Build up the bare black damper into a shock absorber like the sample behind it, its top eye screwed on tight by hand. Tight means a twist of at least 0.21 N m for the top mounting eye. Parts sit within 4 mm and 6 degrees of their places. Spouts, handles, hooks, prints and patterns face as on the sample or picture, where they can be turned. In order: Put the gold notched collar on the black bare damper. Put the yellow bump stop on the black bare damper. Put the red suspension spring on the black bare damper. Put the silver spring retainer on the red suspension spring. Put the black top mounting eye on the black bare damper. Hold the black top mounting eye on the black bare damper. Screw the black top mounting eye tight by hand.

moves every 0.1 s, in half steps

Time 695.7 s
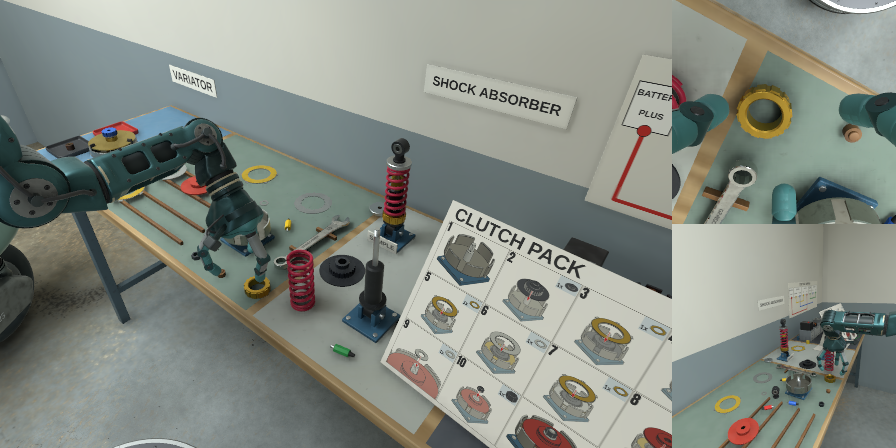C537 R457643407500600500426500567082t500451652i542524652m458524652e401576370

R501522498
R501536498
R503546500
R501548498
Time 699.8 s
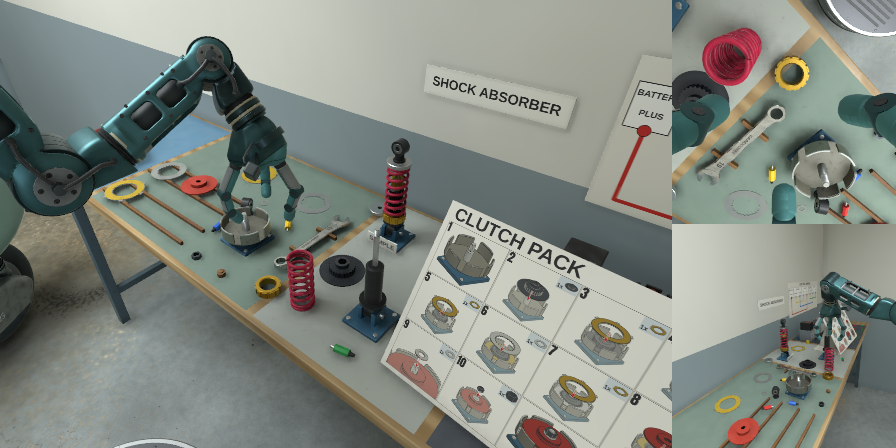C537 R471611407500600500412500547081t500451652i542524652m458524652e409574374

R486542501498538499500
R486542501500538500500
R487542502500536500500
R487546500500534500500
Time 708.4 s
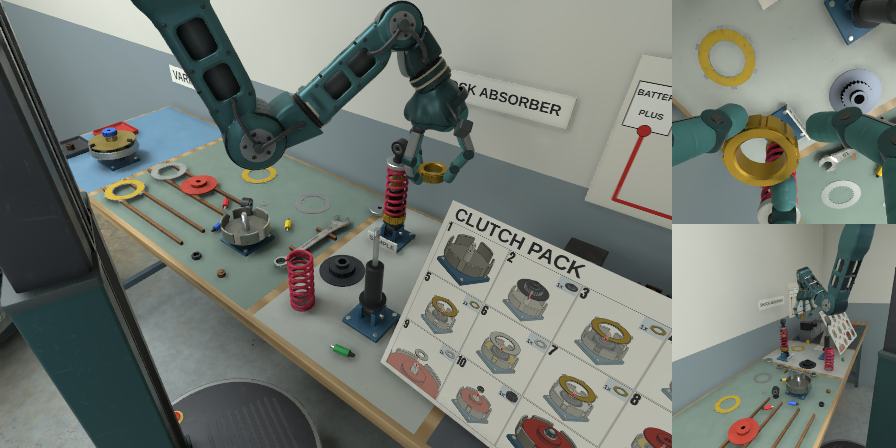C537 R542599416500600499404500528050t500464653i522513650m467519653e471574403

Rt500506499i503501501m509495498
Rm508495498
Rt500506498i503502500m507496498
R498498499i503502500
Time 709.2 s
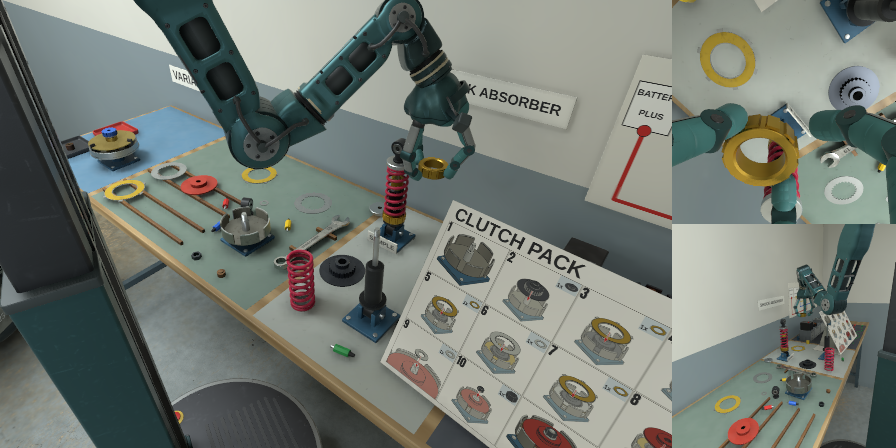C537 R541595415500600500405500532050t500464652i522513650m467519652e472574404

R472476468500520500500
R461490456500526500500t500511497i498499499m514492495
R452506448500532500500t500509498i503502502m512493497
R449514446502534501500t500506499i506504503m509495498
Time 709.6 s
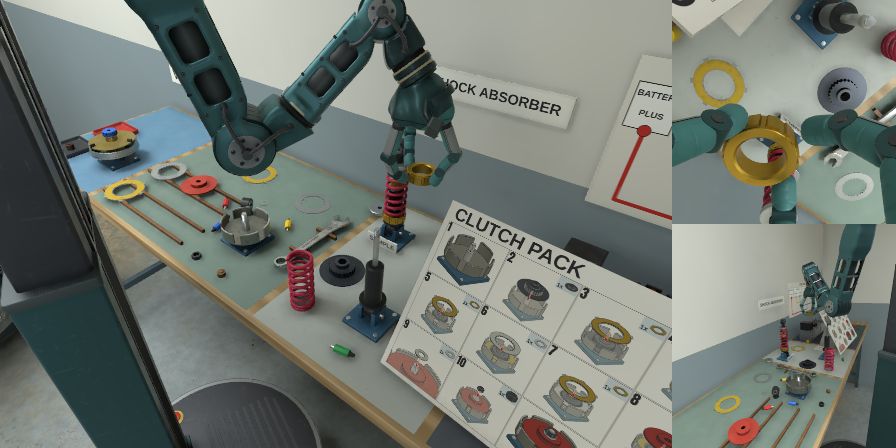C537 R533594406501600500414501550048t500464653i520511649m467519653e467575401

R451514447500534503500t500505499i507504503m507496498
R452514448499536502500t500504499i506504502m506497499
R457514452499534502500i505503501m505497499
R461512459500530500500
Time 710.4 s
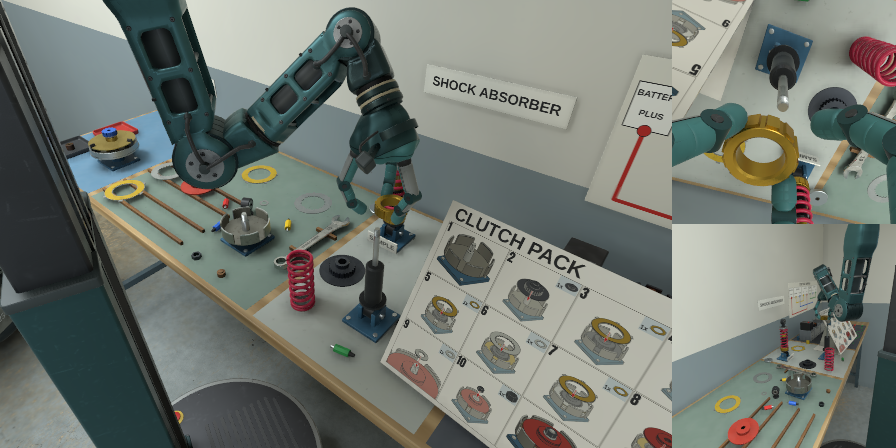C537 R519598391500600500438500578051t500464653i524514650m467519652e455578396

R498500499i497498499
Ri498499500
hold
R497500497
R488506492498498499500t500508498i501501500m510494497
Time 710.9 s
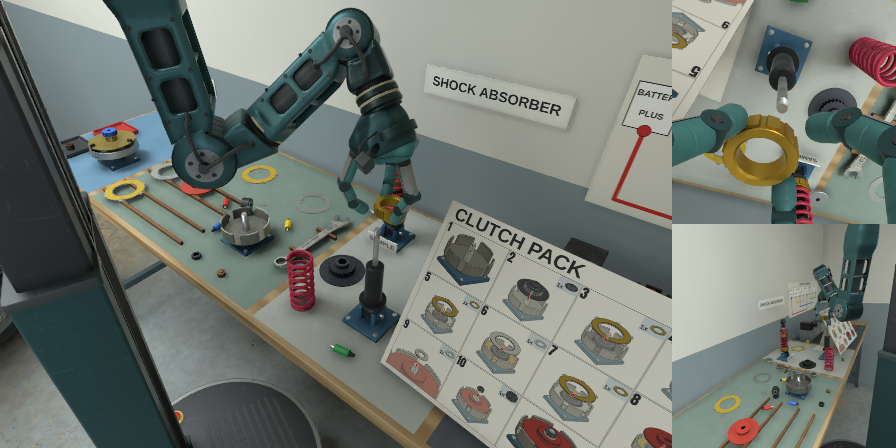C537 R519599390500600500437500578049t500464653i522512650m467519652e454578396

R479516487498496499500i502501501
R475536486500496500500t500507499i503501501m509495498
R478556486500496500500
R487574491
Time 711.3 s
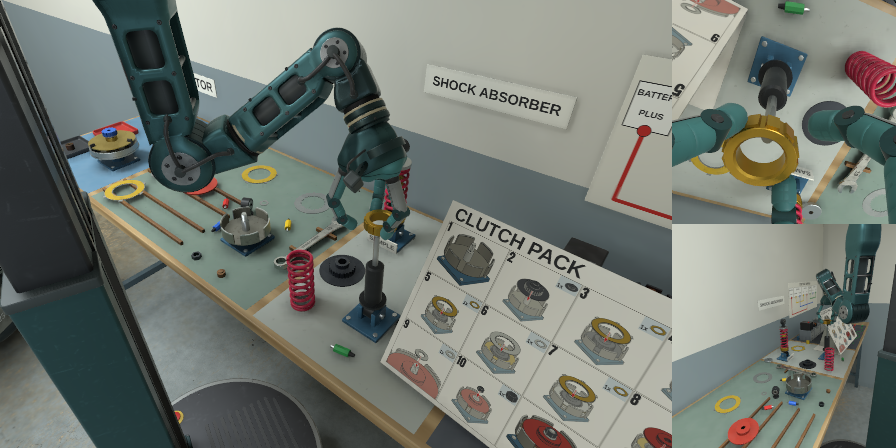C537 R515606388500600500435500576051t500464653i524514651m467519652e445579395

R496578499t500506498i501501500m508495498
R502572501t500505498i502501500m507496498
R502560501i503501501
R500546500t500506498i501500500m508496498
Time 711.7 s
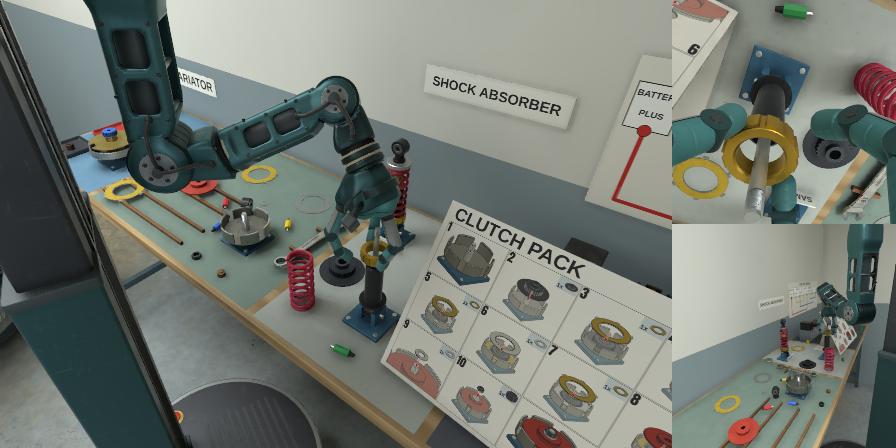C537 R514621387500600499435500576053t500463653i525515651m467519652e439578394

R500534500500500497500t500510498i496498499m512493497
R498528499502500491500t500512497i492495497m515491495
R496526499503500481500t500512497m516491495
R496524499506500471500t500510497i497498499m514492496
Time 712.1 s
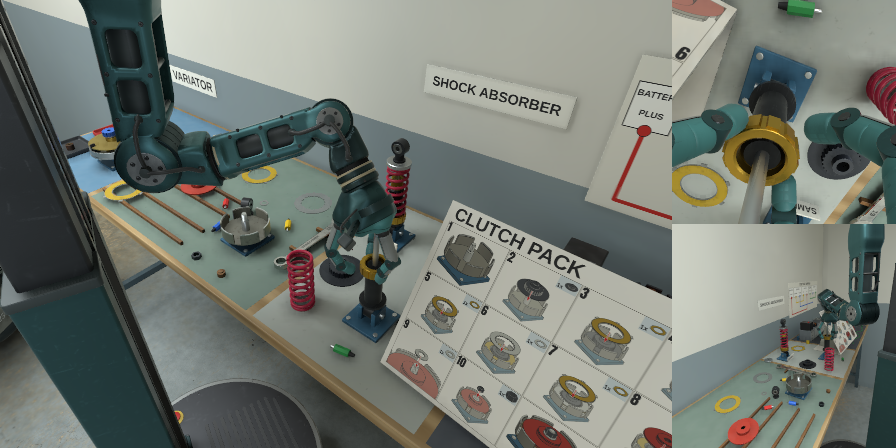C537 R514627387506600501435503576048t500465653i520511649m467519652e434578394

R496522499506500466500t500508498i502501501m512494497
R496518499505500467500t500506499i505503502m509495498
R497510500504500480500t500505499i506504502m508496498
Rt500504499i506503501m507496498
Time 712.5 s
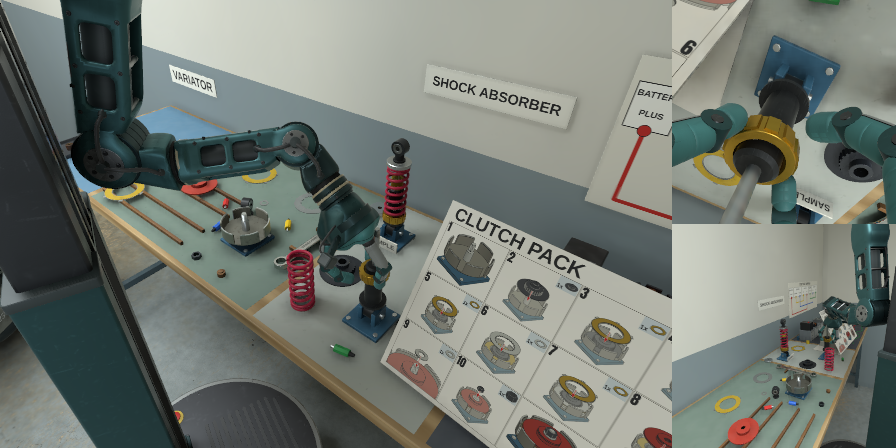C537 R514631387526596505437514576051t500464653i523513650m467519653e422575393

Ri504502501m507497498
Rt500506498i501500500m508496498
Rt500509498i496498499m511494497
R500500500498502499500t500511497i493496498m515492496
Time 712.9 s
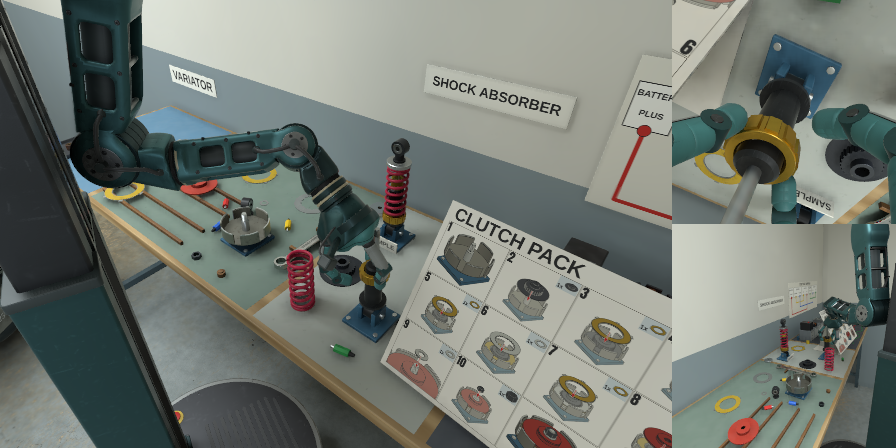C537 R514631387526596505437513576052t500464653i525515651m467519652e422575393

R502500501498512496500t500512497i493496498m515492495
R499502504500522494500t500510497i497498499m514493496
R500504506501528496500t500508498i501501501m512494497
R499506507501532496500t500506499i505503502m509495498
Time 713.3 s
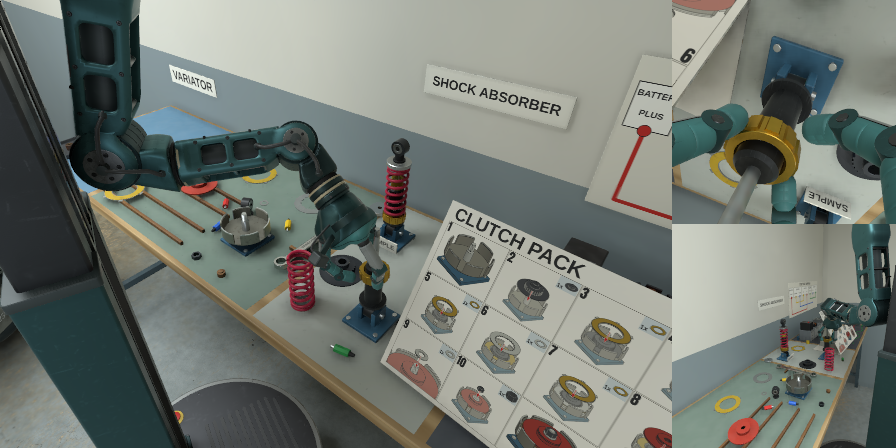C537 R514632388530595501448515584048t500464653i520511649m467519652e423576391

R499506507501534493500t500505499i506504502m507496498
R502506507498534490500t500504499i506503501m506497498
R502508507498534490500m506497499
R500514506498532487500i501501500m507496498
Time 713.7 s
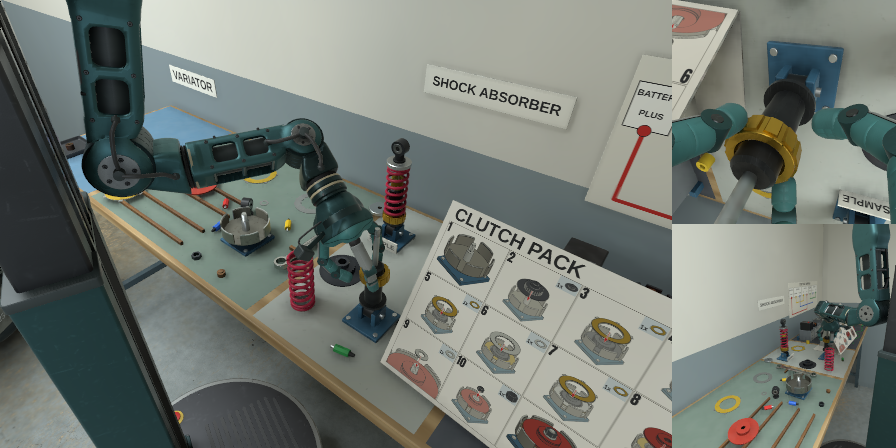C537 R514633389535593492471519594054t500464653i526515651m467519652e427576388

R502522504498524490500t500508498i496498499m511494497
R500532503498516493500t500511497i493496498m515492496
R500542503500510497500t500512497i493496498m515492496
R500548500t500510497i496498499m514493496
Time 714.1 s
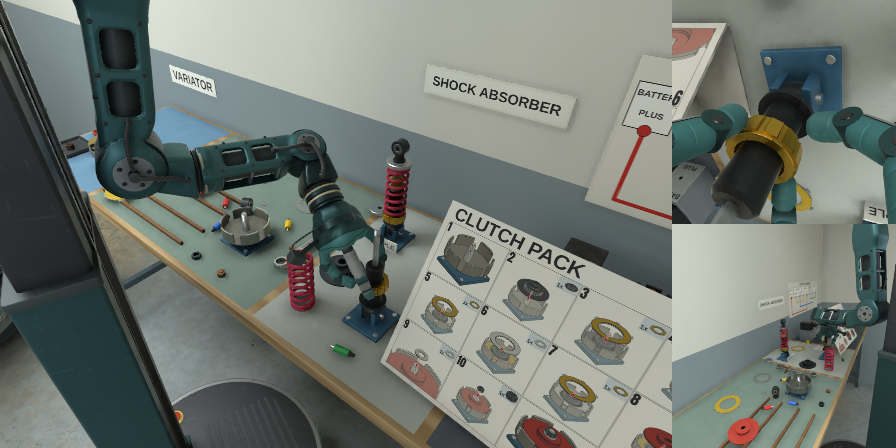C537 R514639390539591486485521597049t500464653i521512650m468519652e430577388

R500542500500500500500t500509498i501500500m512494497
R498530499t500507498i504502501m509495498
R500514500t500505499i506503502m508496499
R500504500i505503502m507497499
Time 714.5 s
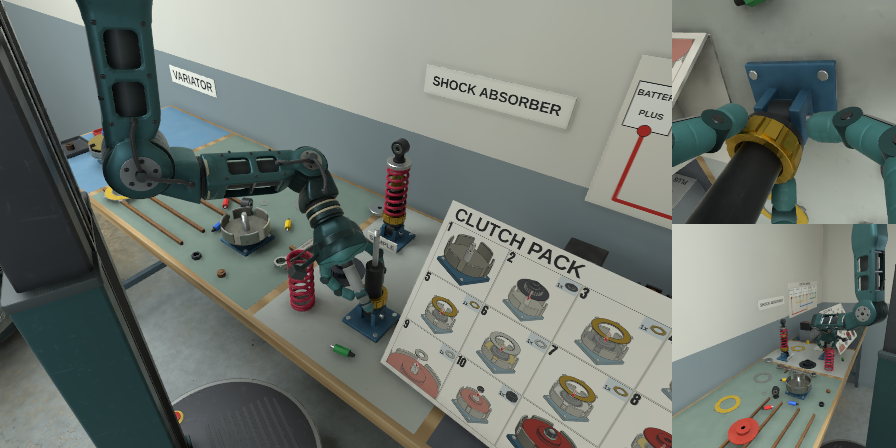C537 R514646390539591486485521597051t500464653i523513650m467519653e432577389

Rm508496498
Ri501500500m509496498
Rt500504499m506497499
Rt500501500m501499500
Rt500499500m499500500
Rt500499500i501501500m499501500
Rt500498500i502501500m498501500
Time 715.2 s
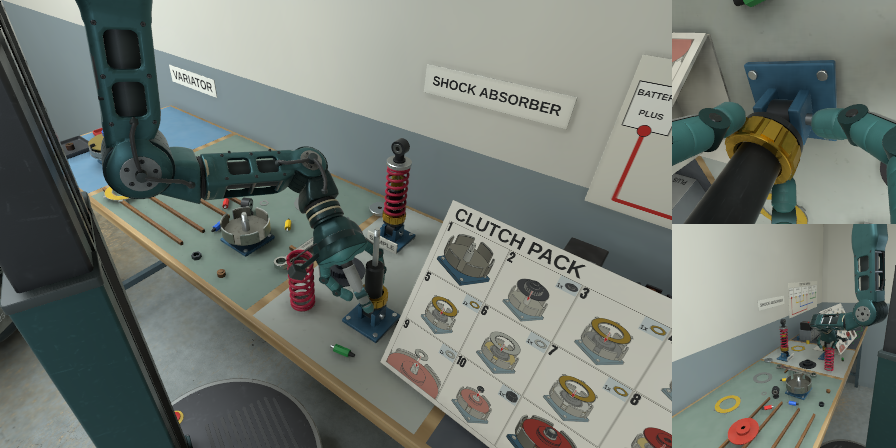C537 R514646390539591486485521597056t500462653i526515651m465520653e432577389

Rt500497500i503502500m498501500
Rt500494500i509505501m494503500
Ri509505501m496502500
Ri508505501m498501500
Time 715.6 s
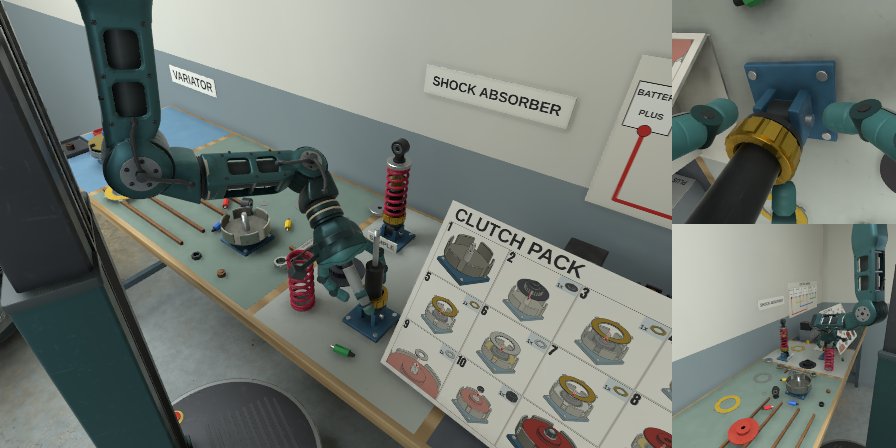C537 R514646390539591486485521597069t500457653i534520652m461522653e432577389

Rm501499500
R500496500t500500499
R500484500
R500466500
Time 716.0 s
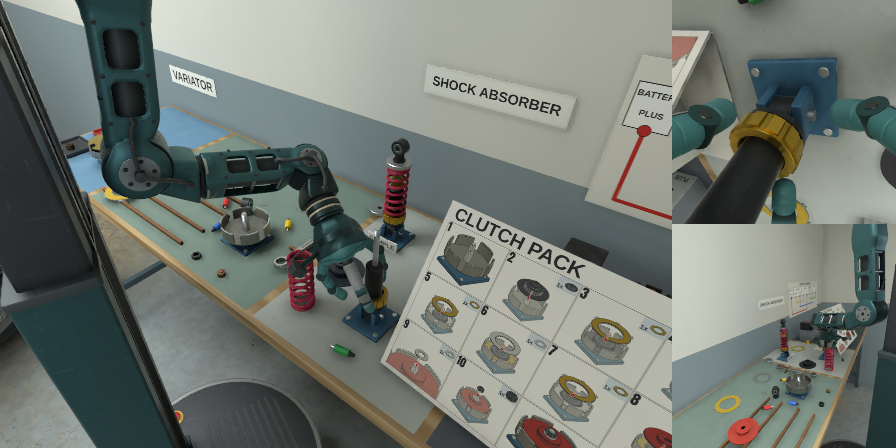C537 R514644390539591486485521597070t500457652i537521652m462522653e431577389

R500444500
R500428500502498504500
R500426497504492514500
R503430497506486524500
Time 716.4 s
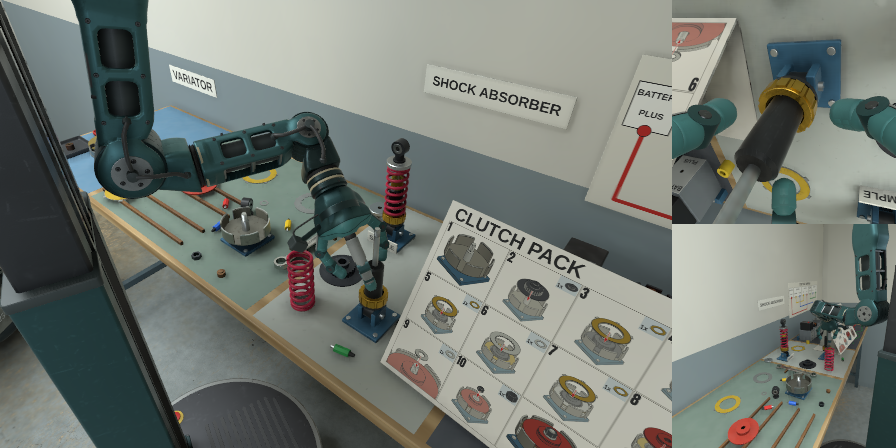C537 R514629390533594489480518596070t500456652i537521652m462522653e430577388

R504434495508482531500
R504436495508480533500
R504436495507480532500
R504434495505480531500
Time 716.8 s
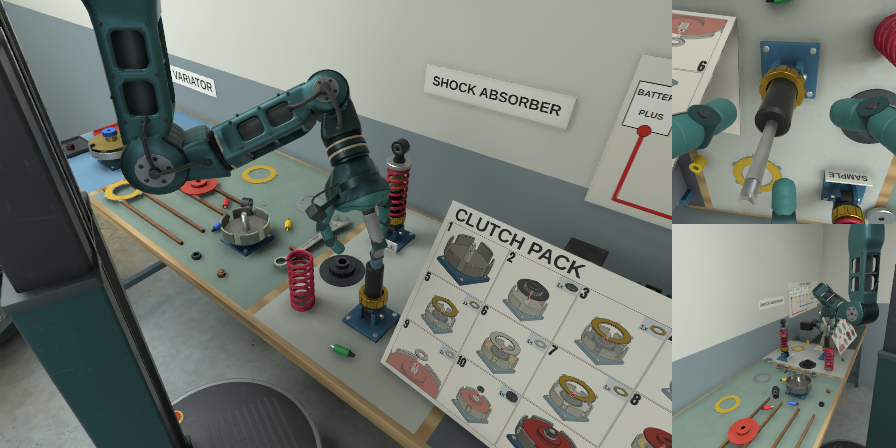C537 R514616389512599498464506593070t500456652i537521652m462522653e437578393

R503426497502478528500
R503420497500478521500t500503500i497498500m504498499
R504418498501484511500t500509500i492495500m509495499
R508422499500490503500t500511500i491495500m510494499
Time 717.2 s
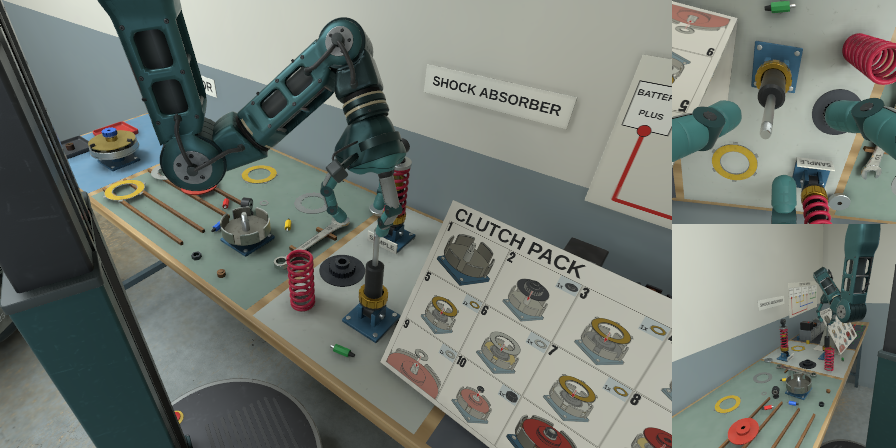C537 R515599389500600500452500588059t500462652i532519652m467519652e450578396

R516436500498494499500t500505499i493496498m507496498
R528446498497496495500t500500501i500500501m500500501
R548446496495494490500t500503501i498499501m502499501
R568440498493490489500t500512497i486492496m514492496
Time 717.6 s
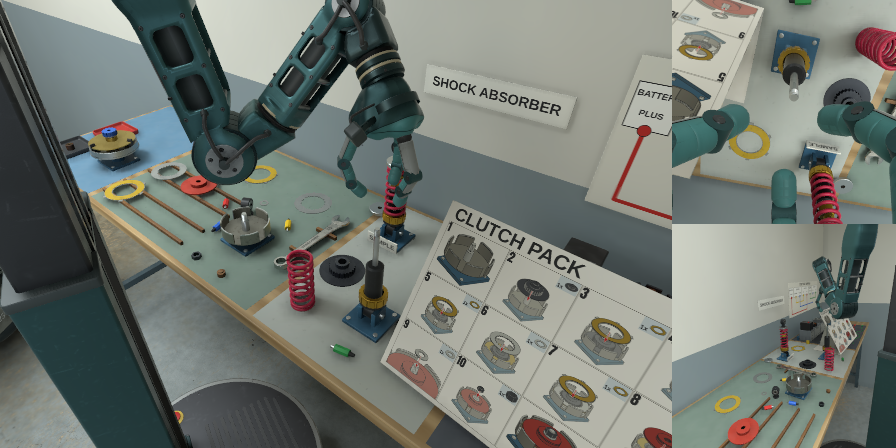C537 R522587388505600497448505585050t500467653i529516653m472516653e461577397

R585444505495490493500t500501500i499500500m501500500
R596456514498492499500t500499500i501501500m499501500
R597476525503496505500
R590490533505498510500
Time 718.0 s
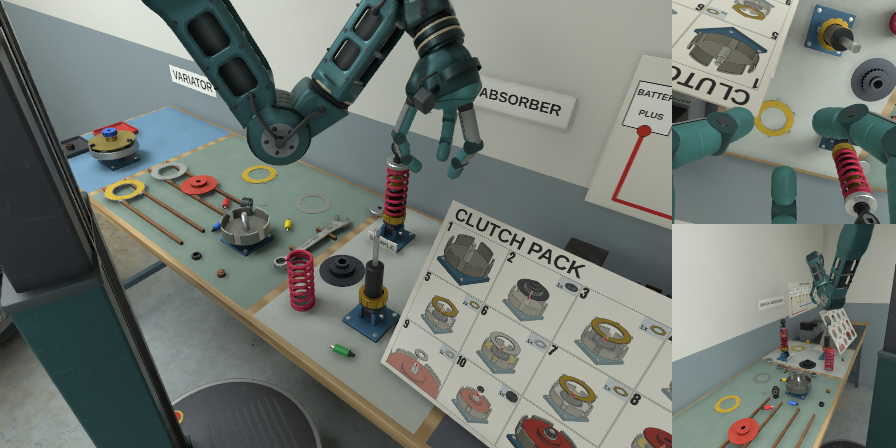C537 R542579392504600497444504583045t500469652i526515652m474515652e481570400

R575498530505498510500
R566498525503498505500
R571496521502496501500
R584494522500494500500
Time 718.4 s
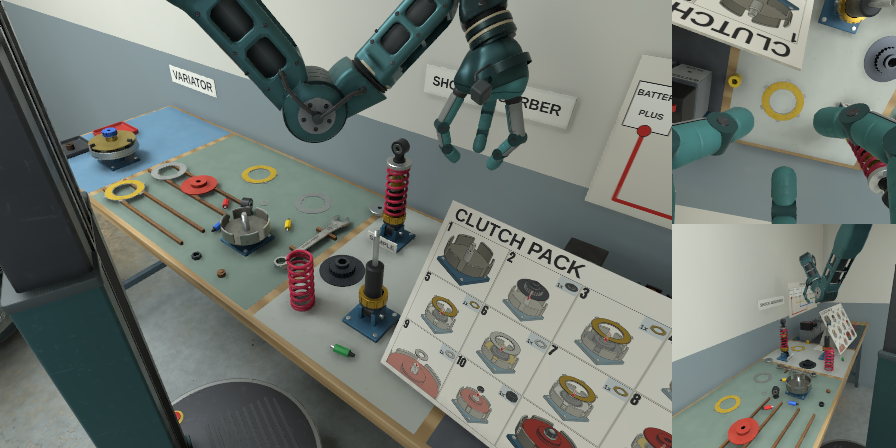C537 R557579397499600499442500582046t500469652i527515652m473515652e494563403

R600494525501494498500
R606494527501494498500
R597494528
R581494525500496497500
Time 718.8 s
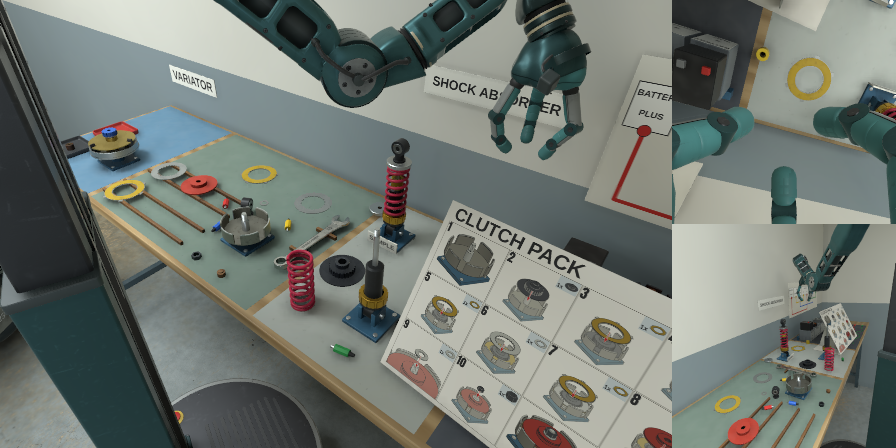C537 R577578403499600499439500580046t500469652i527515652m473515652e507551406

R560494520500496497500
R538496511
R517498504
R504500501
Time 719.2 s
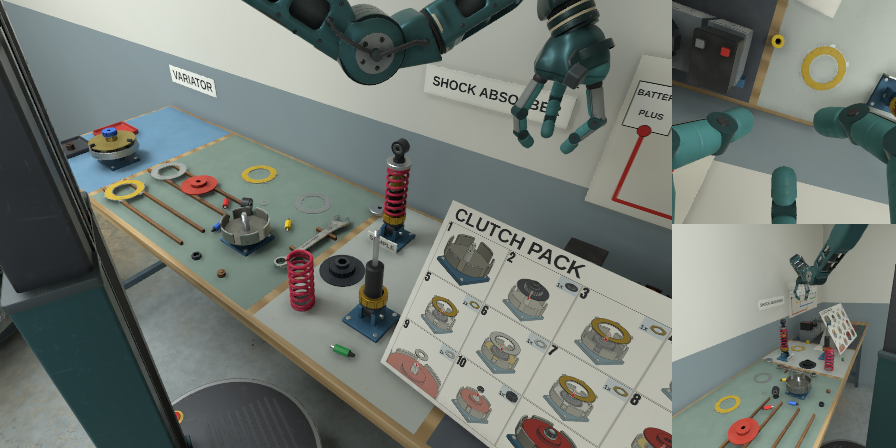C537 R584577405500600499438500579046t500469652i527515652m473515652e513543408

hold
hold
R500502500
R500508500e500508500
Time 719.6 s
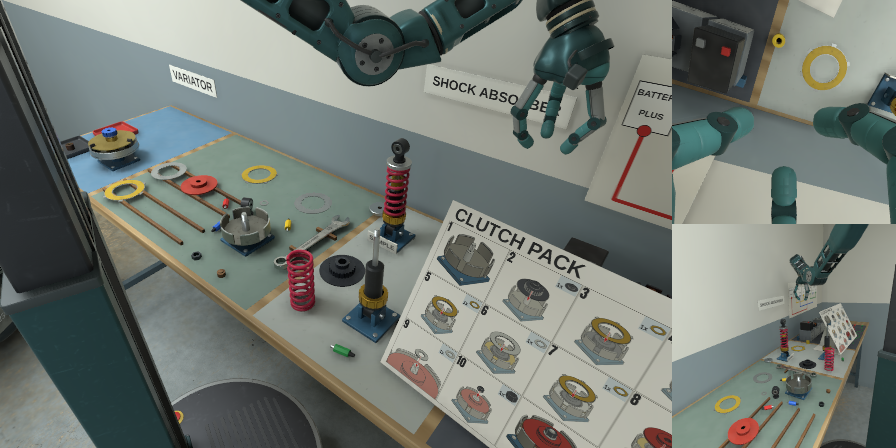C537 R584577405500600499438501579046t500469652i527516652m473515652e513544408

R500518500e500520500
R498530499e500534500
R500540500e500542500
R500552500e498548499
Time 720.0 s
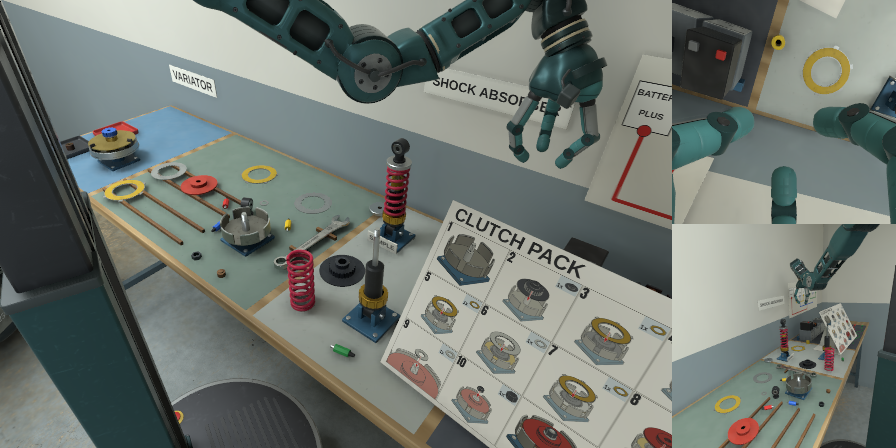C537 R584585405500600499438501579046t500469652i527516652m473515652e513550408

R500556500e497550500
R500554500e497548500
R500548500e498544499
R500540500e500542500
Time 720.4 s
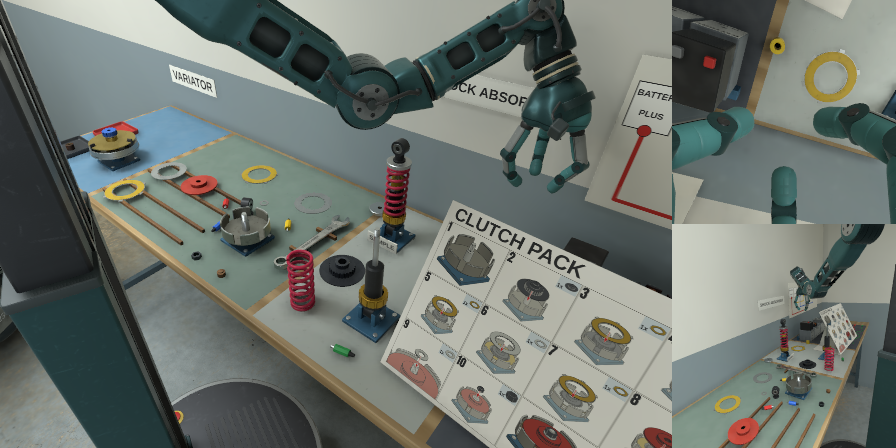C537 R584596405500600499438500579046t500469652i527516652m473515652e512560408

R500540500e500542500
R500542500e500544500
R500544500e500544500
R500544500e500544500
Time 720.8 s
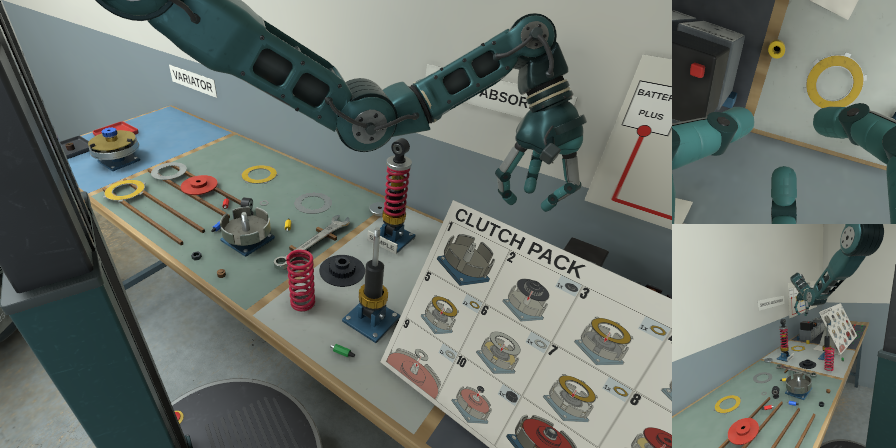C537 R584605405500600499438501579046t500469652i527516652m473515652e512569408

R500542500e500544500
R500544500e500544500
R500540500e500544500
R500544500e500544500
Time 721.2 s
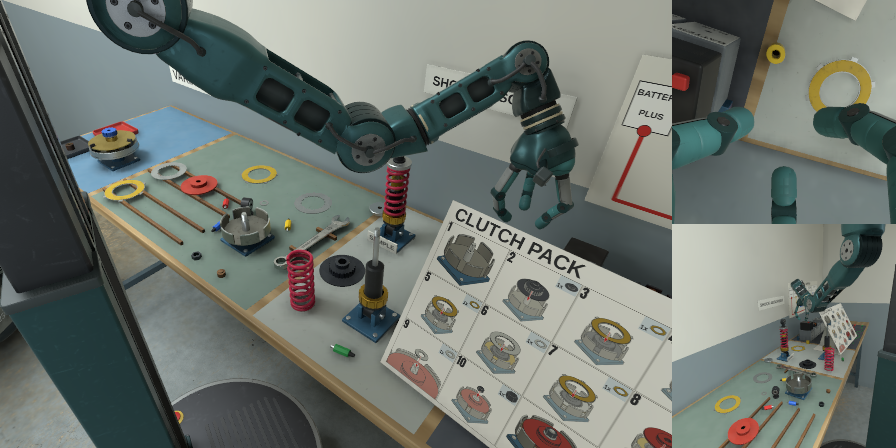C537 R584614405500600499438501579046t500469652i527516652m473515652e512578408

R500542500e500544500
R500542500e500544500
R500534500e503542500
R500526500e503534500
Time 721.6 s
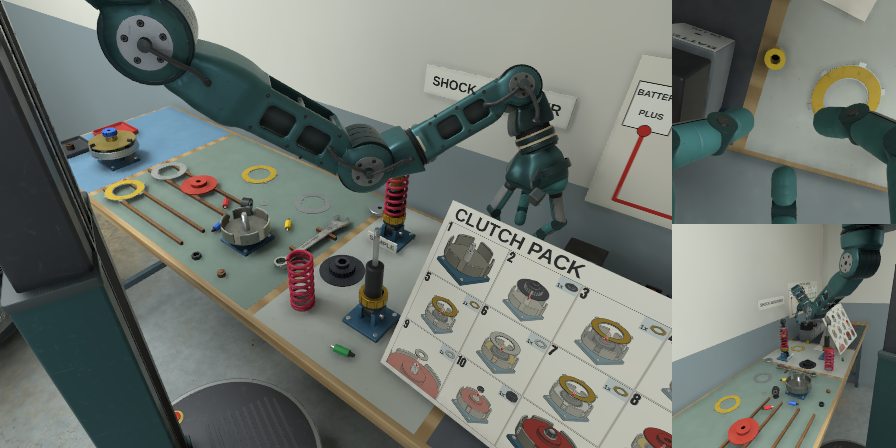C537 R584622405500600499438501579046t500469652i527516652m473515652e513587408

R500512500
hold
hold
hold
hold
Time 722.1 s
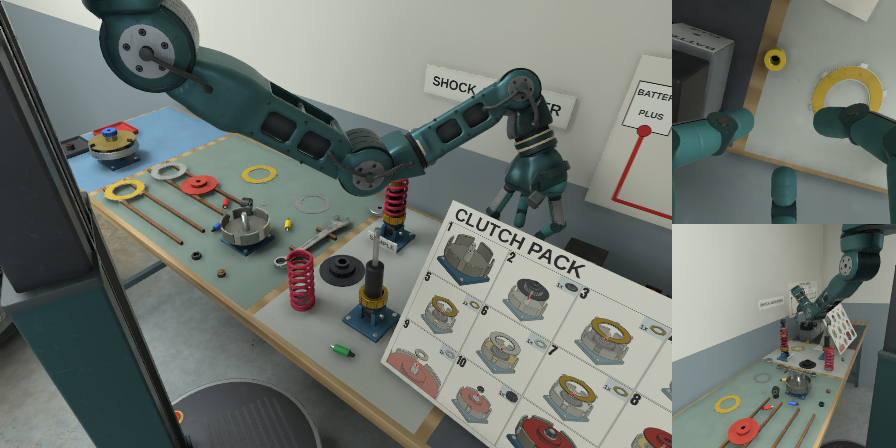C537 R584622405500600499438501579046t500469652i527516652m473515652e513589408

R500514497500502500500
R501528490502506501500
R500546482502510501500
R501560477501512498500
